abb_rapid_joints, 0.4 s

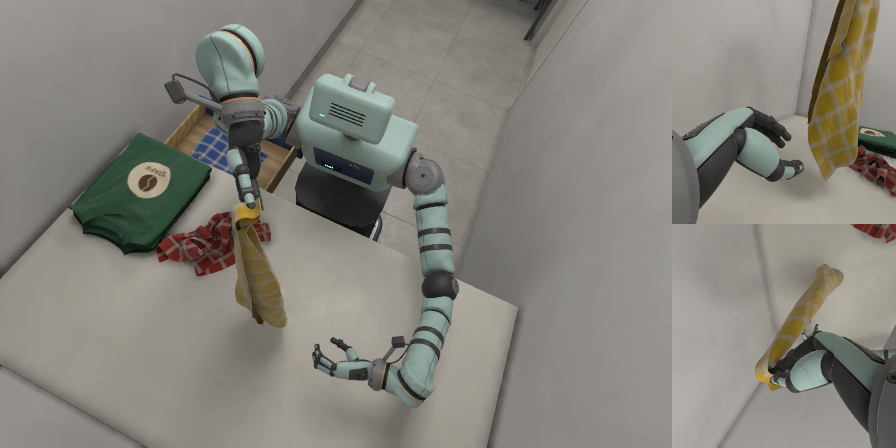R joints 144 25 -7 38 91 -126 -132, 585 -18 1451, 79 60 10, 8 7 -99, 0, tips 13 34 104, 18 41 105, 4 40 105. L joints 78 45 -18 57 150 -97 25, 641 153 1024, -43 -75 -51, -75 61 -27, 30, tips 12 -18 104, 18 -61 105, 3 -60 105. Torso joints 134. Base. Camera 787 141 1898, -45 -9 -89, -38 92 10
T_ROB_R: MoveAbsJ [144.2,25.5,-7.3,38.1,91.4,-125.6,-131.9], vmax, fine, tool0;
T_ROB_R: g_MoveTo 0.0;
T_ROB_R: Set_thumb [12.8,33.8,104.4];
T_ROB_R: Set_index [18.1,40.5,105.0];
T_ROB_R: Set_middle [3.7,39.7,105.1];
T_ROB_L: MoveAbsJ [78.5,45.4,-17.8,56.8,149.9,-97.3,24.8], vmax, fine, tool0;
T_ROB_L: g_MoveTo 29.8;
T_ROB_L: Set_thumb [12.3,-18.2,104.1];
T_ROB_L: Set_index [17.9,-60.9,104.8];
T_ROB_L: Set_middle [3.3,-60.3,105.0];
Set_torso [133.6];
Set_base [0.0,0.0,0.0];

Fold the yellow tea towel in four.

T_ROB_R: MoveAbsJ [144.2,25.5,-7.3,38.2,91.4,-125.6,-131.9], vmax, fine, tool0;
T_ROB_R: Set_thumb [18.5,71.5,80.5];
T_ROB_R: Set_index [13.9,15.2,89.1];
T_ROB_R: Set_middle [4.6,26.8,96.8];
T_ROB_L: MoveAbsJ [77.2,38.0,-12.0,52.8,145.6,-93.6,32.9], vmax, fine, tool0;
T_ROB_L: g_MoveTo 29.6;
T_ROB_L: Set_thumb [12.5,-18.1,104.0];
T_ROB_L: Set_middle [3.3,-60.4,104.9];
Set_base [-0.1,0.1,0.0];
